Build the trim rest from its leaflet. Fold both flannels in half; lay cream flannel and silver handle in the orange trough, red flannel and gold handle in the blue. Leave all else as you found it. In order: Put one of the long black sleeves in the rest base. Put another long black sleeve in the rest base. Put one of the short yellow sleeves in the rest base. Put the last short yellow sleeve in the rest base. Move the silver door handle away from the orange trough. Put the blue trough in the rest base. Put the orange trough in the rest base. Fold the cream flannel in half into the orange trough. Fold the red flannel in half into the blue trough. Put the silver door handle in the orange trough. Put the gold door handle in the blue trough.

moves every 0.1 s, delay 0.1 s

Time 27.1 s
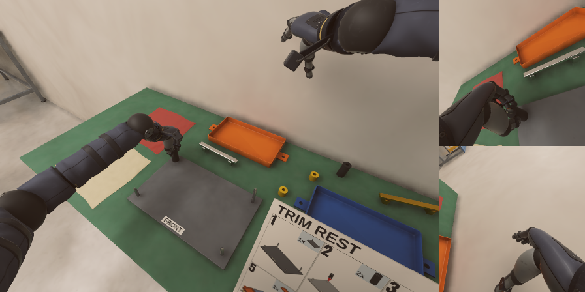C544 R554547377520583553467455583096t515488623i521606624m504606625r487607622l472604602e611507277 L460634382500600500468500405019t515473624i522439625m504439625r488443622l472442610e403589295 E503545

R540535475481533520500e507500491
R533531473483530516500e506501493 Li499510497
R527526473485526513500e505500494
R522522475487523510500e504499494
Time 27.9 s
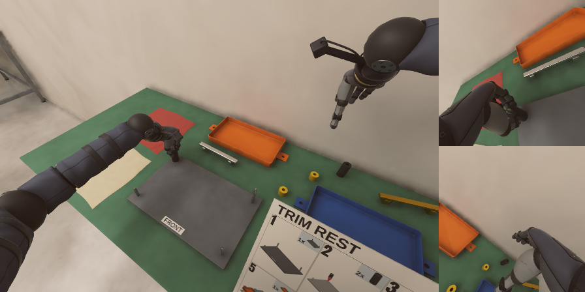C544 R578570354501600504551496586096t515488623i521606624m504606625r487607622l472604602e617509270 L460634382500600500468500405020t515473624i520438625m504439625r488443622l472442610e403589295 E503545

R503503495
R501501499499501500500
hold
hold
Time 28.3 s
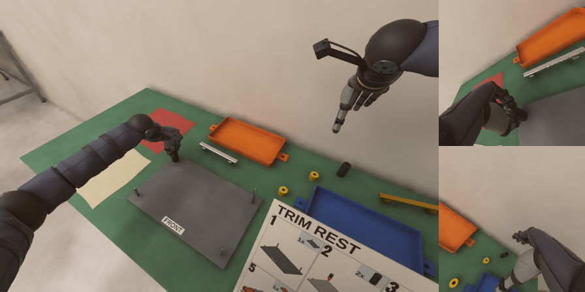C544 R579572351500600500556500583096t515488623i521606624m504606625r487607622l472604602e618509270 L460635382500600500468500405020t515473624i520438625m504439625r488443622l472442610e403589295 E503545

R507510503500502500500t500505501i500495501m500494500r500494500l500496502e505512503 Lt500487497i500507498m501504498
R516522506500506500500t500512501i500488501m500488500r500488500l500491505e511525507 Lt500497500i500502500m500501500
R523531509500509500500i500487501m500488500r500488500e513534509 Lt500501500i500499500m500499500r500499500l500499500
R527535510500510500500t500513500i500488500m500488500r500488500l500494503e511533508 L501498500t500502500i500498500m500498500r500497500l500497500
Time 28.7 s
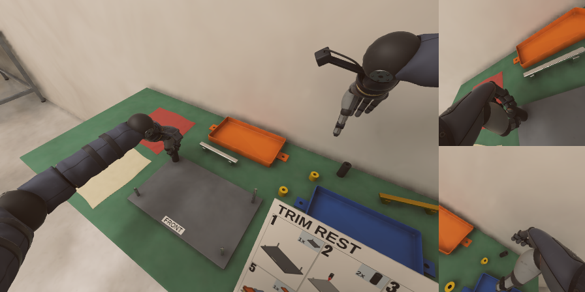C544 R584578353500600500560500580086t515496624i521597626m504598625r488598622l472599605e620514272 L460634382500600500468500405022t515474625i520438626m504438625r488443622l472442610e403589295 E503545

R530540510500511500500t500512500i500489500m500488500r500488500l501491503 L500490500t500503500i500496500m500496500r500496500l500496500
R530541510501512500500t500512500i500490500m500488500r500488500l501490502e505526507 L499480500t500504500i500493500m500493500r500492500l500493500
R531542510501512500500t500510500i500496500m500498500r500494500e503526508 L499472499t500512499i500486500m500486500r500486500l500483500
R532542511500512500500t500502500i500498500m500498500l500496500 L500468500t500509500r500482500l500485500
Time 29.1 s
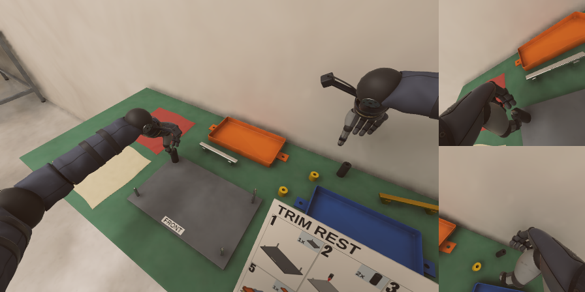C544 R597596357500600500573500568058t515510624i521583626m504584625r488584622l473587609e624527275 L460628382500600500468500405031t515478625i520432626m504433625r488437622l472436610e402587296 E503545

R531542511500512500500t500508500i500495500m500497500r500499500l500498500 L501470500t500505500m500491500l501488500
R529540510501512499500t501518498i500489499m500492499 L501477500i501497500l501494499
R526535509501510499500t500502500i500499500m500499500e498522508 L500488500m500499500
R522529508500508500500t500494500m500501500e498522507 L499495500
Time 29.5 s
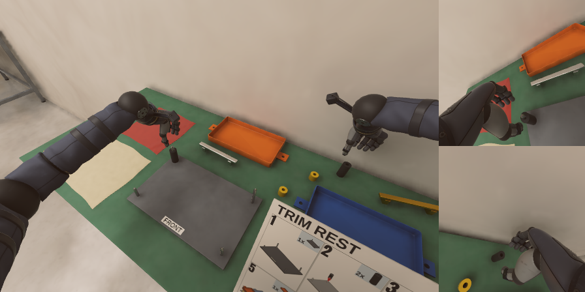C544 R610614362500600500585500553040t516523624i521576625m504580625r488582622l473584609e623536279 L460617382500600500468500405049t515485625i521422626m504422625r488421622l473421609e401583298 E503545

R518523506500507500500e496514507
R513517504501506500500
R506509502
hold
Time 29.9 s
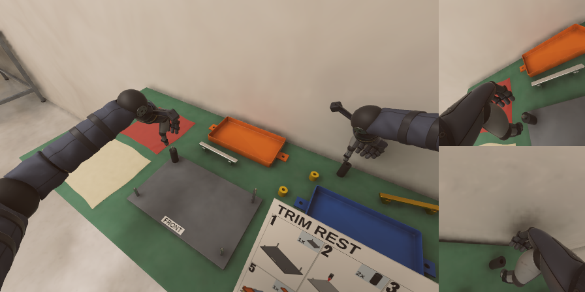C544 R618623364499600500589501545053t515513624i521581626m504582625r488582622l473584609e621543282 L460616382500600500468500405049t515485625i521422626m504422625r488421622l473420609e401582298 E503545

R500499500
hold
R500501500t500505500i500496500m500496500r500496500l500495500
R499509499i500495500m500495500r500495500l500494500
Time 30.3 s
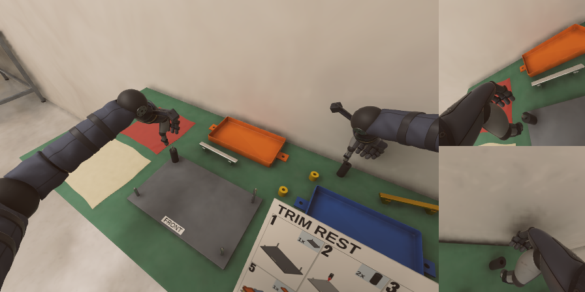C544 R618623365500600500589500545053t515513624i521581626m504582625r488582622l473584609e621544283 L460616382500600500468500405049t515485625i521422626m504422625r488421622l473420609e401582298 E503545

R498518498500500499500t500505500i500495500m500495500r500495500l500494500
R499523498t500504500i500495500m500495500r500495500l500494500
R500524499t500504500i500494500m500495500r500495500l500494500
R500521500i500494500m500495500r500495500l500495500
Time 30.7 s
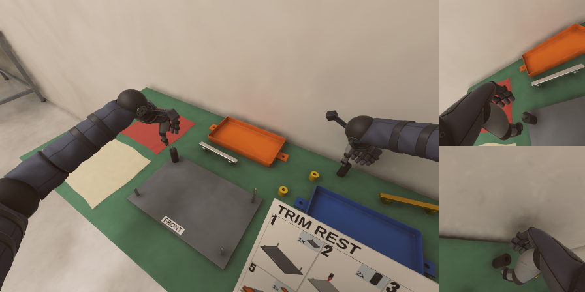C544 R617631364501600500589500545041t515519624i521574626m504575625r488576622l473576609e620547284 L460616382500600500468500405049t515485625i521422626m504422625r488421622l473420609e401582298 E503545

R499516500t500503500i500494500m500495500r500495500l500495500
Rt500504500i500494500m500495500r500495500l500495500
R500502499i500494500m500495500r500495500l500495500
Rt500504500i500494500m500495500r500495500l500495500
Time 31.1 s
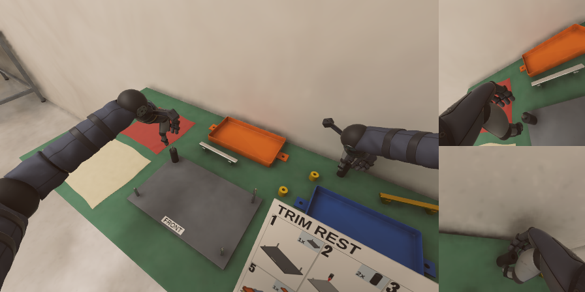C544 R617637364500600500589500545030t515523624i521567626m504569625r488569622l473569609e619551285 L460616382500600500468500405049t515485625i521422626m504422625r488421622l473420609e401582298 E503545

Rt500504500i500494500m500495500r500495500l500495500
Rt499504500i500494500m500495500r500495500l500495500
Rt499500500i500499499m500495500r500495500l500495500
Rm500495500r500495500l500495500
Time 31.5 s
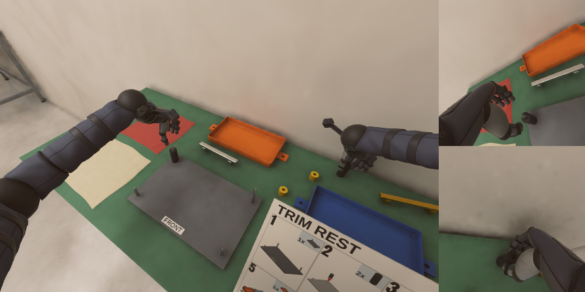C544 R617637364501600500589499545023t515525625i521562626m504563625r488563622l472563609e619551285 L460616382500600500468500405049t515485625i521422626m504422625r488421622l473420609e401582298 E503545

Ri500500499m500495500r500495500l500495500
Rt501510498i500494499m500500499r500494500
Rt502517496i500491498m500499498
R500498500t501513498i500493499m500500499
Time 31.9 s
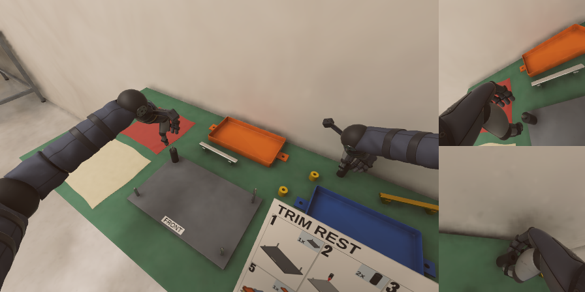C544 R617637364501600500589499545021t515525624i521561625m504561626r488557622l472558609e619551285 L460616382500600500468500405049t515485625i521422626m504422625r488421622l473420609e401582298 E503545

R500489500t501512498i499492498m500497499
R500478500t501512497i499490497m500495498e503487496
R499468499500499500500t502514497e505483494 L500500499
R495460498500497500500t502516496i499488497m500493498r500499500l500498500e507482491
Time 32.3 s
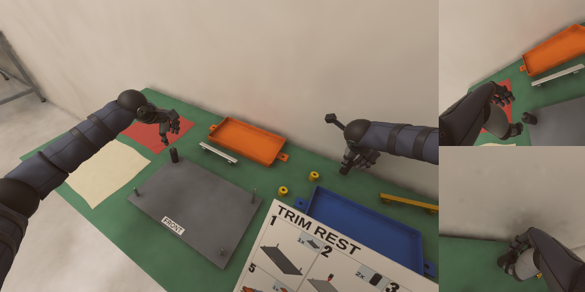C544 R617631364501600500589499545020t515527624i521561626m504562625r488555622l472558609e620548284 L460617382500600500468500405049t515485625i521422626m504422625r488421622l473420609e401583298 E503545

R486457495499490500500e509480487
R478459493499483500500t502517495i499488496
R471474490500477500500t502519495i499487496
R466490488500473500500t502521494i499486495m501493497
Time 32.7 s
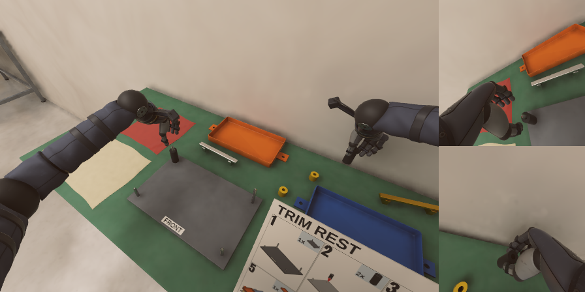C544 R610613362501600500579499561019t515527625i521561626m503561626r488554622l472556609e624540278 L460617382500600500468500405049t515485625i521422626m504422625r488421622l473420609e401582298 E503545

R464499487500472501500
R464500488500472501500e506498490
R464500488500472500500e505497491
R464500488500472500500e504499493
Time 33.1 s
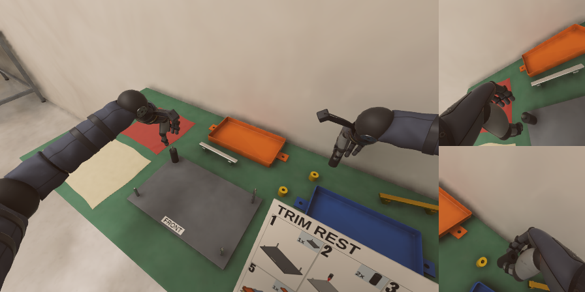C544 R594612356501600500546499589019t514527625i521560626m504561626r488554622l472556609e628539272 L460616382500600500468500405049t515485625i521422626m504422625r488421622l473420609e401582298 E503545

R464500487499473501500e503500495
R464499487499473501500e501499498
R465500488500472500500e500498499
R465500488500472500500
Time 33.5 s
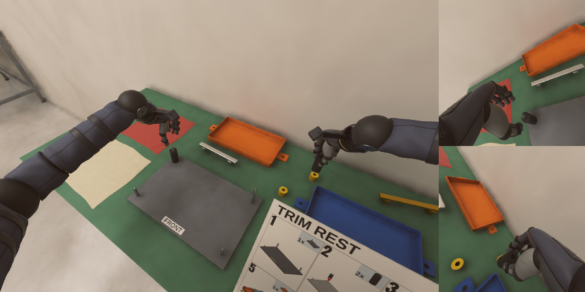C544 R578612351501600500505500600019t514527625i521560626m504561626r488554622l472556609e629538270 L460617382500600500468500405049t515485625i521422626m504422625r488421622l473420609e401583298 E503545

R464500487500472501500
R464500488500472501500
R464500487500472500500
R464500487499472500500e491491512
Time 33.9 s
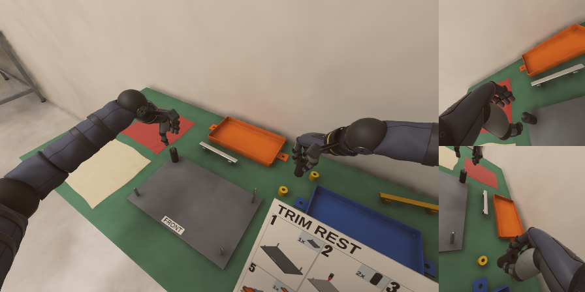C544 R562612346501600500462500593019t514527625i521560626m504561626r488554622l472556609e628537272 L460616382500600500468500405049t515485625i521422626m504422625r488421622l473420609e401582298 E503545

R464500488499472501500e488490515
R464499489500473501500
R465500488500473500500
R466500488500473500500
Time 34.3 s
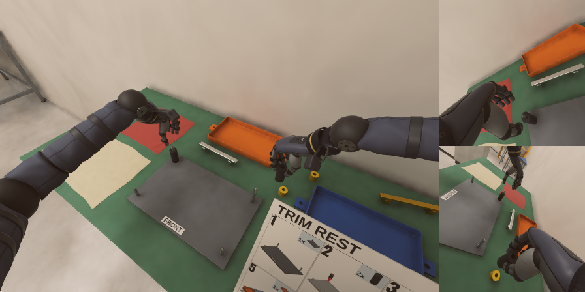C544 R546612340501600500427500569019t514527625i521560626m504561626r488554622l472556609e623534278 L460616382500600500468500405049t515485625i521422626m504422625r488421622l473420609e401582298 E503545

R470500489500476501500
R474500491500479501500
R480501493500484500500
R485502495500488500500
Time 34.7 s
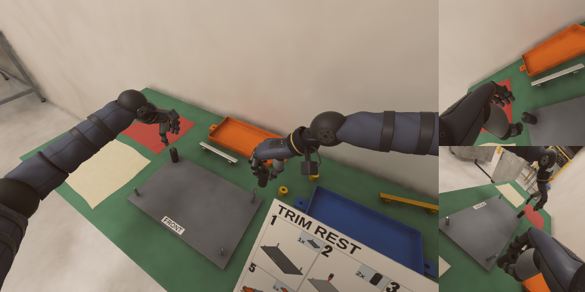C544 R533612336500600500408500540019t514527625i521560626m504561626r488554622l472556609e618537285 L460616382500600500468500405049t515485625i521422626m504422625r488421622l473420609e401582298 E503545

R492502496
R498501498500498500500
hold
hold
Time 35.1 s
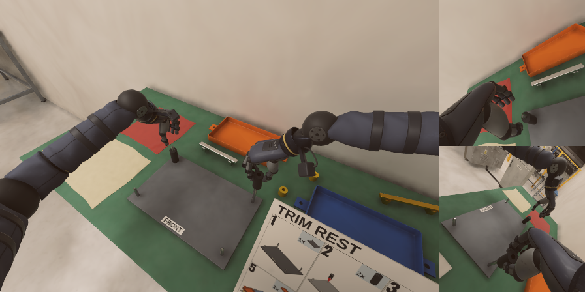C544 R530613335500600500405500532019t514527625i521560626m504561626r488554622l472556609e616539288 L460616382500600500468500405049t515485625i521422626m504422625r488421622l473420609e401582298 E503545

R499500498t504521493i499485494
R498502496
R499504497500500501500
R500505499e499500501
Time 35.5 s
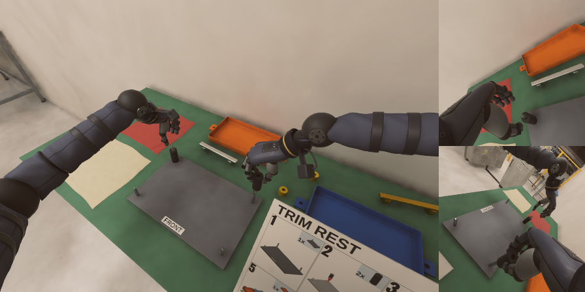C544 R529614334500600500405500532019t515527624i521560626m504561626r488554622l472556609e616539288 L460616382500600500468500405049t515485625i521422626m504422625r488421622l473420609e401582298 E503545

R500506500
R500507499
R500509499t502520494
R500511500
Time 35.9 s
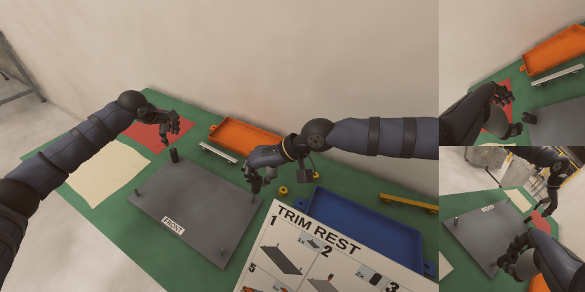C544 R529617334499600500405499532019t515527624i521560626m504561625r488554622l472556609e616540288 L460617382500600500468500405049t515485625i521422626m504422625r488421622l473420609e401583298 E503545

R500515501
R501519501
R501521500
R500521500
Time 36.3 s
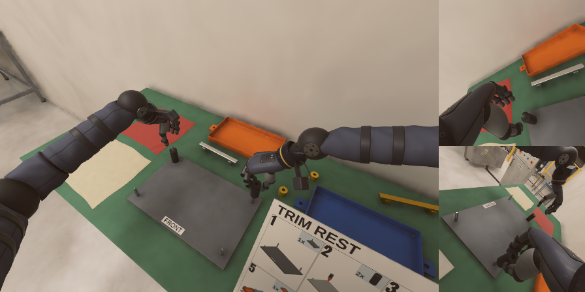C544 R529624334499600500405500532019t515527624i521560626m504561625r488554622l472556609e615543290 L460617382500600500468500405049t515485625i521422626m504422625r488421622l473420609e401583298 E503545

R500521500e495506505
R500519500e496506504
R500514500
R501509500
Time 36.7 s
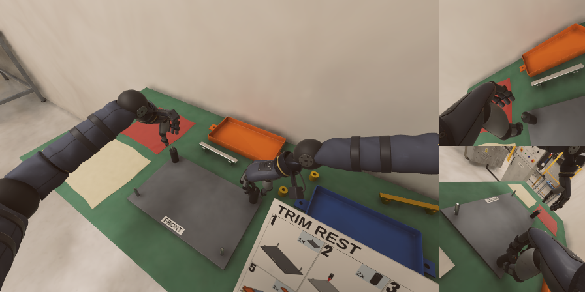C544 R529633334499600500405500532019t515527624i521560626m504561625r488554622l472556609e613547292 L460616382500600500468500405049t515485625i521422626m504422625r488421622l473420609e401582298 E503545

R501504500
hold
R500500500
hold
Rt501515496i500488496m500495498 L503500499500501500500t500503500i500497500m500497500r500497500l500497500
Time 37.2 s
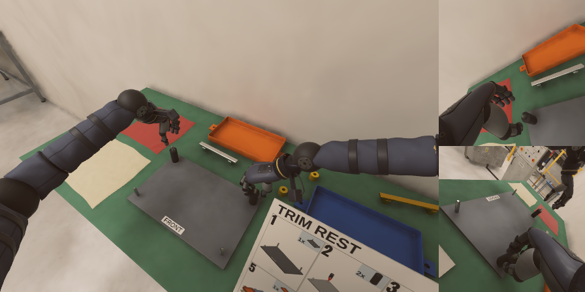C544 R530634334499600500405499532019t515527624i521560626m504561625r488554622l472556609e613549292 L460616382500600500468500405049t515485625i521422626m504422625r488421622l473420609e401582298 E503545

Rt500505499i500496499m500498499 L515502495500505500500
Rt500499500i500501500m500501500r500501500l500501500 L530504489500509500500
Rt500498500i499503500m500502500r500503500l500503500 L542506484500512500500
R500498500t500498500i499504500m500504500r500504500l500504500 L549507481500515500500
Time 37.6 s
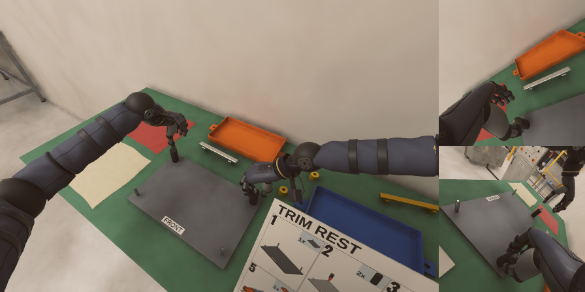C544 R530634334500600500405500532022t515525625i521562626m504562626r488555622l472556609e613549292 L469617379500600500459500409054t514488625i521419626m504419625r488418622l473417609e403584299 E503545

R500489500t500496500i500504500m500504500r500505500l500505500 L555508480500517500500
R502478500500501500500t500490500i500513500m500512500r500514500l500517500 L557508479500517500500
R509469499500504500500t500489500i500514500m500513500r500519500l498519501 L557508478500517500500e527504510
R517464500500507500500t500494500l500516500 L557507478500518500500e529503510
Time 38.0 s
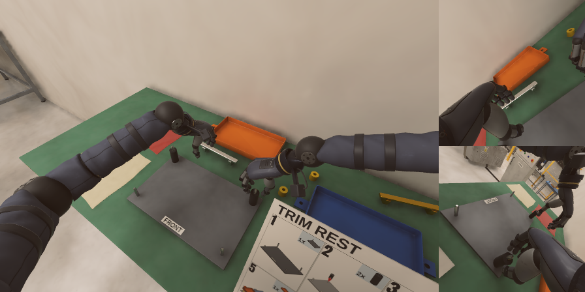C544 R530628334500600500406500533037t515519625i521571626m504571626r488565622l472568609e614546290 L493621369500600500437500422054t514488625i521419626m504419625r488418622l473417609e413587303 E503545

R534469500500514499500i500505499r500510500l501509500 L558507478500518500500e532504510
R549477500499521500500 L558508478500517499500
R558485500499524500500r500502500 L558508478500517499500
R561490501500525500500e531506451 L558508478500518500500
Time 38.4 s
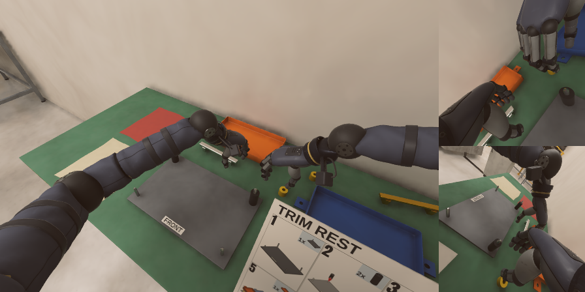C544 R547615334500600500417500556048t515515625i521578625m504578626r488578622l472581610e624538278 L519625359500600500419500442054t514488625i521419626m504419625r488418622l473417609e428589307 E503545

R561492501500525500500e526509452 L557508478501518500500
R560492501499525499500 L555507479501517499500
R560492501499525499500 L549507481500515499500
R560493501500525499500 L543506484500513500500
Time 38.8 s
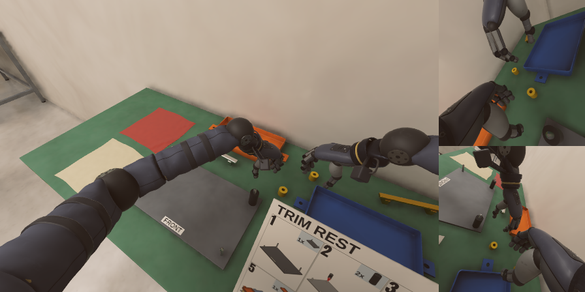C544 R574612334499600500444500583048t515515625i521579625m504578626r488579622l472581610e635542257 L543629350500600500406500466054t514488625i521419626m504419625r488418622l473417609e446589309 E503545

R560492501500525499500 L535504487500510500500e529491501
R560492501500525499500 L526503489500508499500e520488503
R560492501500525499500 L513502495e509492502
R558492502500525499500 Le502498501
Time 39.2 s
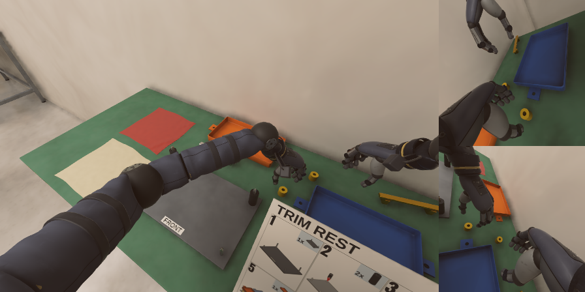C544 R601609334500600500480500598048t515515625i521579625m504578626r488579622l472581610e639546240 L557631344500600500402500480054t514488625i521419626m504419625r488418622l473417609e460586310 E503545

R552493501500522499500 L499500500500500500500
R545493501500519500500 L499499500
R536495501500515500500
R527497501499511499500
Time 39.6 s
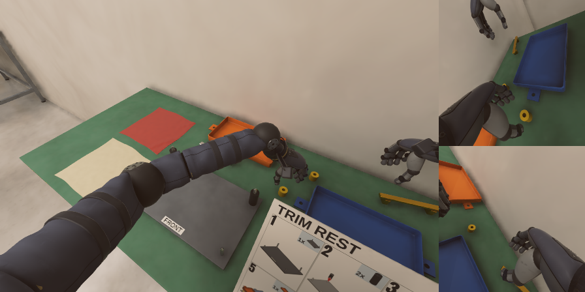C544 R624606334499600500513500599048t515515625i521579625m504578626r488579622l472581610e640549233 L558630344500600500402500480054t514488625i521419626m504419625r488418622l473417609e461585310 E503545

R514498501500506499500
hold
R499499500
hold
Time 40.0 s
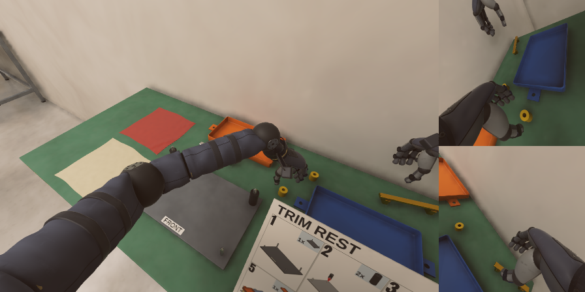C544 R629605335500600500520500598048t515515625i521579625m504578626r488579622l472581610e640549232 L558630344500600500402500480054t514488625i521419626m504419625r488418622l473417609e461585310 E503545

hold
hold
L500510500t501494500i500505500m500505500r500505500l500506500e499500500
L500519499e499499500
L500524499i500505500m500505500r500505500l500506500e499499500
